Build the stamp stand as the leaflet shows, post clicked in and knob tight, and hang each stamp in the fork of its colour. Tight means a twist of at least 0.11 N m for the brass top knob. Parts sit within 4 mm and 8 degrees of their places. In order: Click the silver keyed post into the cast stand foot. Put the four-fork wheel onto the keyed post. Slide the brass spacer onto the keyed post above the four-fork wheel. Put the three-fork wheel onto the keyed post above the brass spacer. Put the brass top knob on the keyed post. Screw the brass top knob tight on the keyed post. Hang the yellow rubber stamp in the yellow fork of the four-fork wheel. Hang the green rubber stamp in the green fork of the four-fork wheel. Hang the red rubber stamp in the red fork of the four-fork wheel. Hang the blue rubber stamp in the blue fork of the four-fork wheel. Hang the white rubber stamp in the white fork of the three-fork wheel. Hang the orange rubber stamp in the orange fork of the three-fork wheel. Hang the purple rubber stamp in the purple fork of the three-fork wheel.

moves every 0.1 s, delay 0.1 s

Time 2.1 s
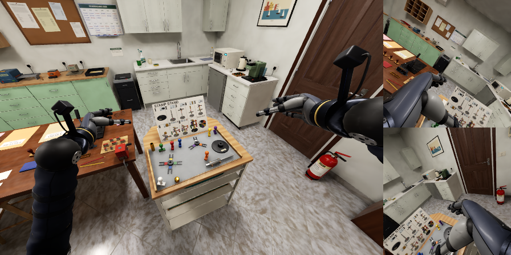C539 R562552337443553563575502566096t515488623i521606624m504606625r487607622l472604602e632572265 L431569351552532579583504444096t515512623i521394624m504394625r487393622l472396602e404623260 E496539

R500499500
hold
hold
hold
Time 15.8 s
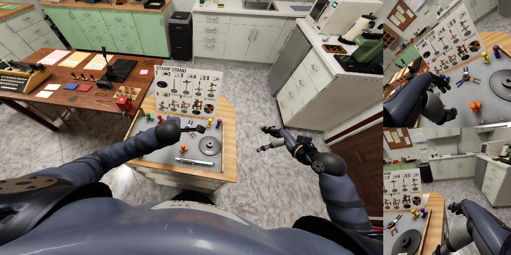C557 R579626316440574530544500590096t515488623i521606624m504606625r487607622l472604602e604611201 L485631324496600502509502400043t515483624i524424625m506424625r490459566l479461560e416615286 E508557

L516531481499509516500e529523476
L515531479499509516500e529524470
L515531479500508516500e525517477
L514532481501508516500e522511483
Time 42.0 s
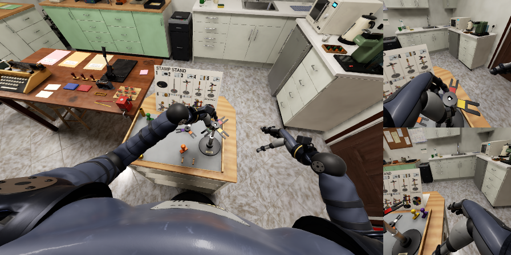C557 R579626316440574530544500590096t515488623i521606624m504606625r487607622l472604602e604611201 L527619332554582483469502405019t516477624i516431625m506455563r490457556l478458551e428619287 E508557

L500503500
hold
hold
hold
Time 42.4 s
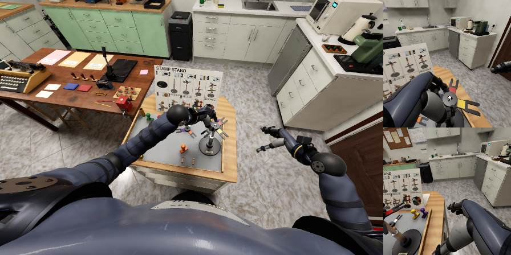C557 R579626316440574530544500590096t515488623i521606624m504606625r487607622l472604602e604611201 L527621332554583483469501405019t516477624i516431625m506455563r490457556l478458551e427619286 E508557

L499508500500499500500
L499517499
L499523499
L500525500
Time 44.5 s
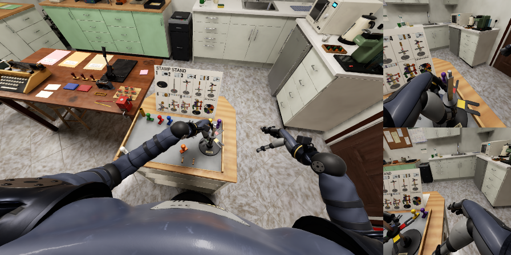C557 R579626316440574530544500590096t515488623i521606624m504606625r487607622l472604602e604611201 L527644331554583484469501405025t516481624i516427625m506455563r490457556l478458551e425623276 E508557

Lm500502508r500502506l500501504
Li499498500m500500506l500501502
Lm500499504r500500502l500500502
Lr500500502
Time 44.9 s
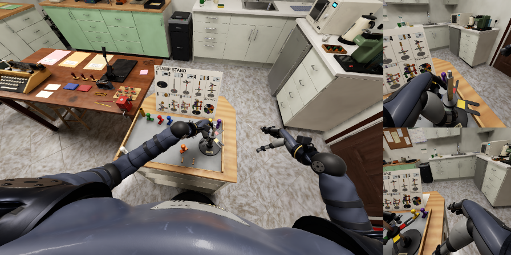C557 R579626316440574530544500590096t515488623i521606624m504606625r487607622l472604602e604611201 L527644331554583484469501405034t516488624i516419625m506457572r490460562l478460555e425623276 E508557

Lr500500502l500500502
L500499500m500500501r500500502
Lr500500502l500500502
Lr500500502
hold
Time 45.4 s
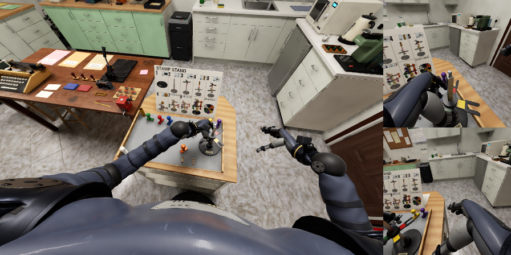C557 R579626316440574530544500590096t515488623i521606624m504606625r487607622l472604602e604611201 L527644331554583484469501405035t515488624i515419625m506456574r490460565l478460558e425623276 E508557

Ll501500501
hold
L499498500
L493489502l500501501
L485480505t499496500i500504500
L476477509500498500500t499495500i500505500e481490508
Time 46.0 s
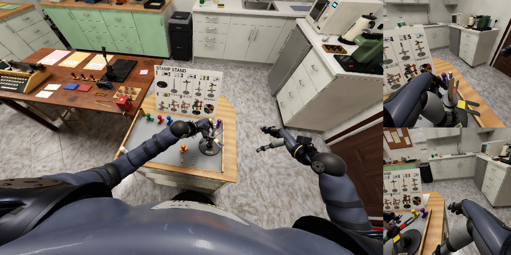C557 R579626316440574530544500590096t515488623i521606624m504606625r487607622l472604602e604611201 L526642332554582484469501405035t515488624i515419625m506456574r490460566l479461559e424623277 E508557

L469480512499495500500t500495500i500505500e477489505
L461489517499492500500l500500499
L455499522500489499500t501491499i501509499m500500498r500500498l500499498
L452506524500487499500t500499500i500502500m499500500r499500500l501500500
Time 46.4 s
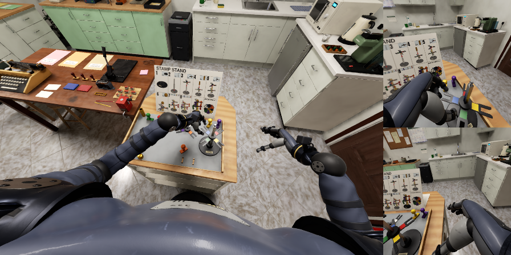C557 R579627316440574530544500590096t515488623i521606624m504606625r487607622l472604602e604611201 L515634336555582486474501403028t515483624i515423625m506456574r490460566l479461560e415619278 E508557

L452507524500486500500t500493499i501508499m500500498r500500499l501500499
L452507524500486500500t500503501i500496501m500500501r500500501l500500501
L452507525500486500500
L452507525499486500500l500500501
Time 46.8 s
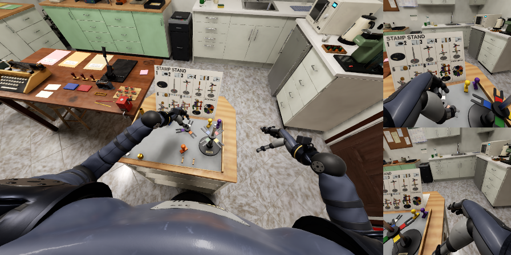C557 R579627316440574530544500590096t515488623i521606624m504606625r487607622l472604602e604611201 L493636348557582498496501400019t515478624i516430625m506457573r490460565l479461559e404616272 E508557

L453507524500486500500t500502500
L452507524500486500500e486493492
L452507524500486500500e488493494
L452507525500486500500e491494496
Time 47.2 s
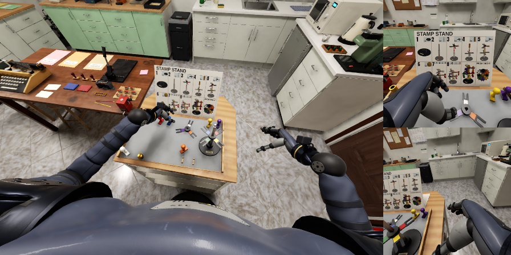C557 R579627316440574530544500590096t515488623i521606624m504606625r487607622l472604602e604611201 L472639359557582510516500401026t515482624i515425626m506456574r490460566l479461560e397613268 E508557

L453507524500486500500e494496497
L453507524500485500500e495497499
L453507524500486500500e497498500
L453507525500486500500e499499502
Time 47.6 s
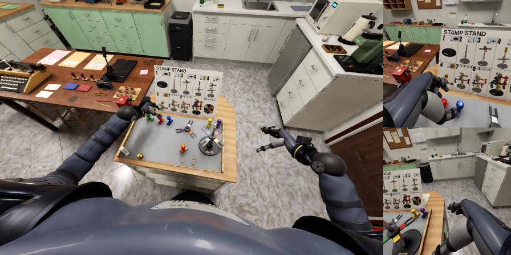C557 R579627316440574530544500590096t515488623i521606624m504606625r487607622l472604602e604611201 L452642370554581521537500407026t515482624i515425626m506456574r490460566l479461560e394611267 E508557

L453506525500486500500
L453506525500486500500
L454507524500486500500
L459511521500487500500
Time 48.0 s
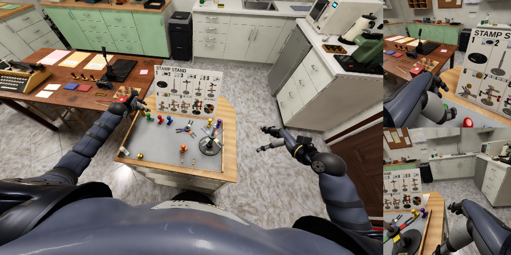C557 R579626316440574530544500590096t515488623i521606624m504606625r487607622l472604602e604611201 L431645382549581531554499416026t515482624i515425626m506456574r490460566l479461560e394610269 E508557

L467514517500490500500
L481516510501494500500
L493516503
L500512499500499501500
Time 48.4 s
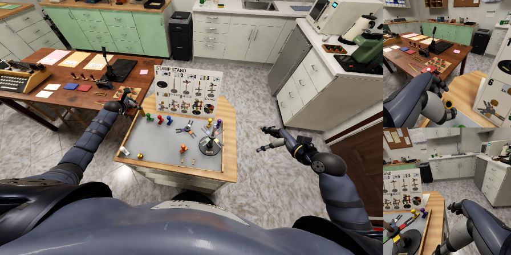C557 R579626316440575530544500590096t515488623i521606624m504606625r487607622l472604602e604611201 L417650389545581538566499425026t515482624i515425626m506456574r490460566l479461560e397611272 E508557

hold
hold
hold
L500508500
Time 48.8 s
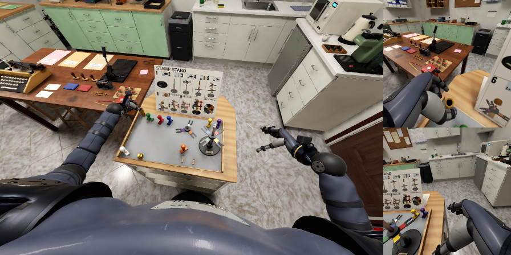C557 R579626316440574530544500590096t515488623i521606624m504606625r487607622l472604602e604611201 L417653389544581539567500425026t515482624i515425626m506456574r490460566l479461560e398612272 E508557

L500515501
L500519501
L500518500t500495500i500505500
L500516499i500506500
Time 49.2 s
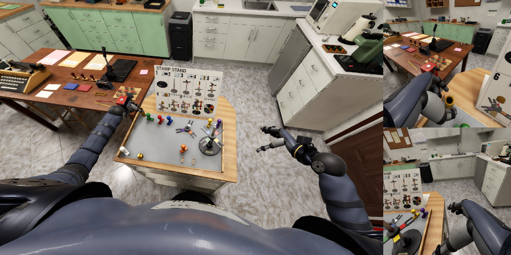C557 R579626316440574530544500590096t515488623i521606624m504606625r487607622l472604602e604611201 L417659389544581539566500425026t515482624i515425626m506456574r490460566l479461560e400613273 E508557

L500513499t500495500i500506500
L500508500t500496500i500506500
Lt500496500i500506500
Lt500496500i500506500
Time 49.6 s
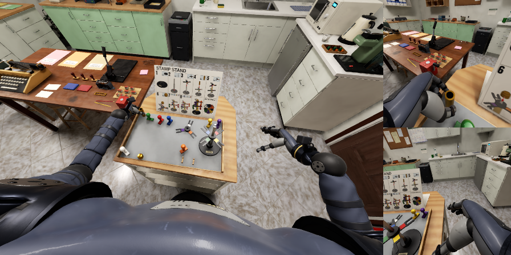C557 R579626316440574530544500590096t515488623i521606624m504606625r487607622l472604602e604611201 L417664389544581539567500425017t515476624i516431626m506456574r490460566l479461560e402614273 E508557

Lt500496500i500506500
Lt499495500i500507500
Lt500498500i500504499
Lt500494498i501507497m500500499r500500499l500500499
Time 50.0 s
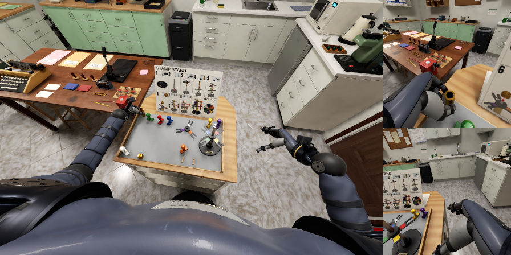C557 R579626316440574530544500590096t515488623i521606624m504606625r487607622l472604602e604611201 L417664389544581539567500425011t515473625i515437626m506456574r490460566l479461560e402614273 E508557

Lt501490497i502511496m500500497r500500497l501500497
L500498500t501487496i502512496
L501487500m500500497r500500497l501499497e493495499
L502474499t501488497m500500497r500500497l501500497
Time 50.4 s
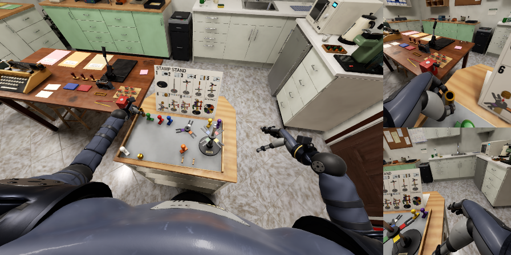C557 R579626316440574530544500590096t515488623i521606624m504606625r487607622l472604602e604611201 L417664389544581539567500425010t515473624i516438625m506456572r490460564l479461558e402614273 E508557

L508464495500502500500m500500497l500500498
L515459491500503500500m500500497r500500497l500500498
L524458488500503500500
L530461485500504499500m500500497r500499497l500499498
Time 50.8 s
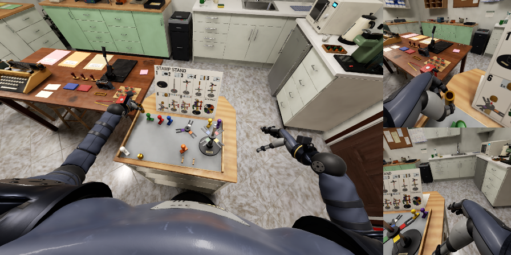C557 R579626316440574530544500590096t515488623i521606624m504606625r487607622l472604602e604611201 L419653388544581538565500424010t515472624i516438625m506456569r490460561l479461555e397612271 E508557

L536467481500504499500
L539472479500504500500e500501496
L542475479500504500500t502488497m500500497r500499498l500499498e503503499
L543477478500504500500
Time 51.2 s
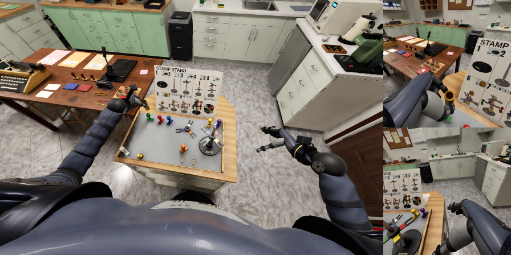C557 R579626316440574530544500590096t515488623i521606624m504606625r487607622l472604602e604611201 L435636380546581536561500421010t515472624i516438625m506456566r490459558l479460553e396612269 E508557

L544479478500504499500
L544480478500505500500m500499499r499499499
L544481477500505500500
L544481477500504500500e516507508
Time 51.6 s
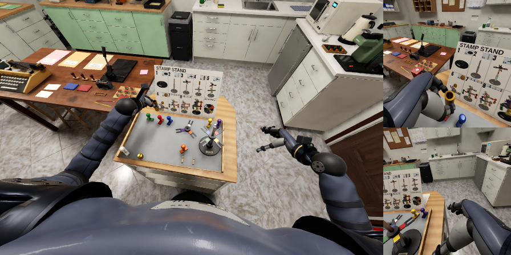C557 R579626316440574530544500590096t515488623i521606624m504606625r487607622l472604602e604611201 L453627370548581533556500417010t515472624i516438625m507456563r490458556l478459551e401615269 E508557

L543481477499504500500e518507511
L543481478499504500500e522507513
L544481478500504499500e525508513
L544481478500504499500e528507515
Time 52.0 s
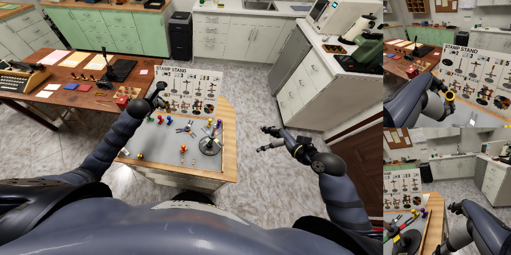C557 R579626316440574530544500590096t515488623i521606624m504606625r487607622l472604602e604611201 L472619360550581530552500414011t516472624i516438625m507455563r490458556l478459551e409618274 E508557

L544481477500504500500e531506516
L543480477500504500500e533504517
L543481477500504500500
L544481477500504500500
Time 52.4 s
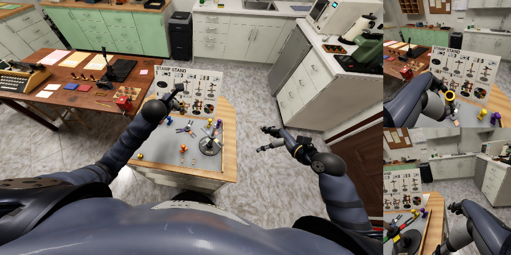C557 R579626316440574530544500590096t515488623i521606624m504606625r487607622l472604602e604611201 L490611350552581528547500412011t516472624i516438625m507455563r490458556l478459551e422621280 E508557

L544481477499504500500e538498518
L544482477499504500500e531491525
L544484478500504500500e532489523
L542487478500504500500e536493515
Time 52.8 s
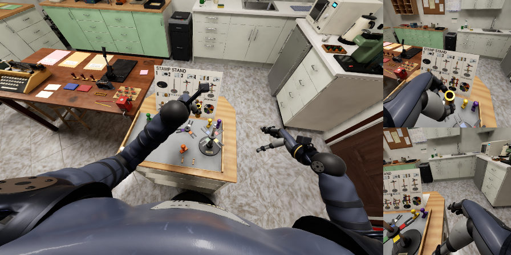C557 R579627316440574530544500590096t515488623i521606624m504606625r487607622l472604602e604611201 L509603340553581525542500409011t516472624i516438625m507455563r490458556l478459551e437620288 E508557

L537496480500504500500e531498505
L529505484500503500500e520502497
L516512491e506504493
L505515497499501499500e496505492
